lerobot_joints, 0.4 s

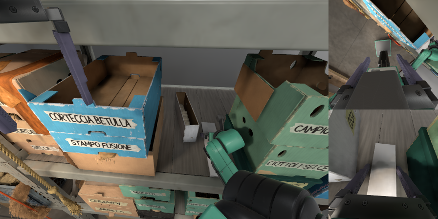R joints -35 13 35 133 7 -66 -150, 314 -524 1065, 51 -50 -70, -70 -71 0, 80. L joints 156 6 -99 71 154 -109 71, 330 -29 1472, 0 0 -100, 0 -100 0, 80. Torso joints 937. Camera 118 -57 1582, 61 -50 -62, -64 -77 0
{"right_j1.pos": -34.9, "right_j2.pos": 12.5, "right_j3.pos": 35.2, "right_j4.pos": 132.9, "right_j5.pos": 7.4, "right_j6.pos": -65.8, "right_j7.pos": -149.8, "right_grip.pos": 100, "left_j1.pos": 156.0, "left_j2.pos": 6.0, "left_j3.pos": -99.4, "left_j4.pos": 71.3, "left_j5.pos": 154.0, "left_j6.pos": -108.5, "left_j7.pos": 70.9, "left_grip.pos": 100, "t1.pos": 936.8}

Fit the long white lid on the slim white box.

{"right_j1.pos": -34.7, "right_j2.pos": 12.7, "right_j3.pos": 35.2, "right_j4.pos": 132.8, "right_j5.pos": 7.5, "right_j6.pos": -65.9, "right_j7.pos": -149.8, "right_grip.pos": 93, "left_j1.pos": 155.9, "left_j2.pos": 6.0, "left_j3.pos": -99.4, "left_j4.pos": 71.3, "left_j5.pos": 153.9, "left_j6.pos": -108.5, "left_j7.pos": 70.8, "left_grip.pos": 100, "t1.pos": 936.8}
